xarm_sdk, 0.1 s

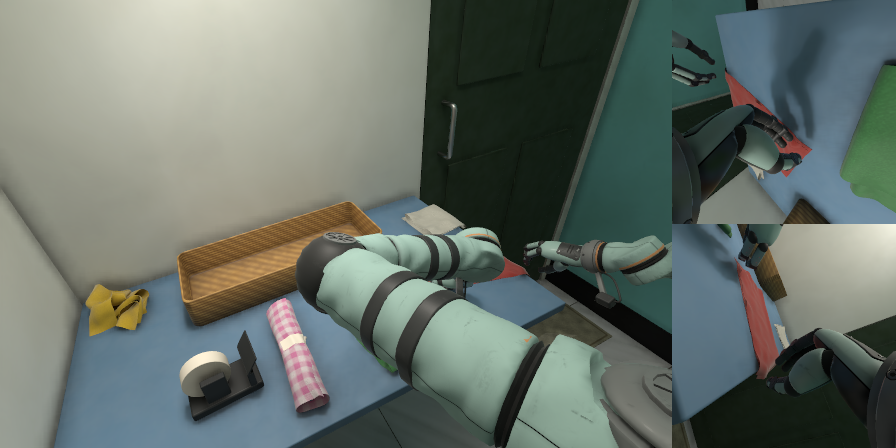R 469 -197 813, 50 -13 -86, 80 45 40, 19, tips 13 24 105, 18 55 105, 3 55 105. L 522 34 816, 67 35 -66, 0 88 47, 19, tips 13 -23 105, 18 -55 106, 4 -55 105. Base. Camera 86 427 1370, 77 -31 -56, -42 -91 -8
right.set_servo_cartesian([469.2, -197.3, 812.5, 155.1, 19.1, 110.7])
right.set_gripper_position(199)
right.move_thumb(12.6, 23.6, 104.8)
right.move_index(17.5, 55.1, 105.1)
right.move_middle(3.2, 55.1, 105.4)
left.set_servo_cartesian([522.4, 34.4, 816.4, 144.6, 36.4, 157.3])
left.set_gripper_position(198)
left.move_thumb(12.8, -23.4, 104.5)
left.move_index(18.0, -54.8, 105.5)
left.move_middle(3.6, -54.9, 105.4)
base.move(0.0, 0.0, 0.0)

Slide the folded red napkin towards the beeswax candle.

right.set_servo_cartesian([469.2, -204.2, 816.6, 157.2, 18.5, 114.9])
right.set_gripper_position(195)
right.move_thumb(13.0, 23.4, 104.9)
right.move_index(17.5, 54.9, 105.0)
right.move_middle(3.3, 54.9, 105.3)
left.set_servo_cartesian([517.4, 40.2, 824.6, 146.3, 35.6, 159.7])
left.set_gripper_position(199)
left.move_thumb(13.0, -22.7, 104.3)
left.move_index(18.0, -54.7, 105.5)
left.move_middle(3.7, -54.8, 105.4)
base.move(-0.1, -0.2, 0.0)
